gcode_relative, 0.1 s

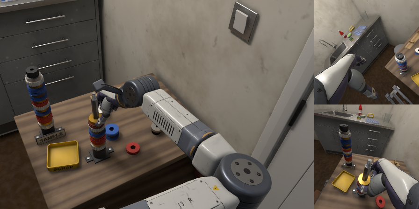R 553 -323 189, -3 45 -89, 100 8 0, 23, tips 15 21 124, 16 73 125, 6 44 72, -10 40 64, -21 39 58. L 625 -8 417, 0 0 -100, -100 0 0, 96, tips 15 12 123, 21 -106 124, 4 -106 125, -13 -107 122, -28 -104 102. Base. Camera -76 -297 828, 69 -23 -68, -25 -97 7

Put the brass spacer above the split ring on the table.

T1 G91 G1 X0.0 Y0.0 Z1.9 A0.0 B0.0 C0.0 S7.6
T1 M100 (middle) 0.0 0.0 -1.2
T1 M100 (ring) -0.3 0.0 -1.6
T1 M100 (little) -0.1 0.0 -1.0
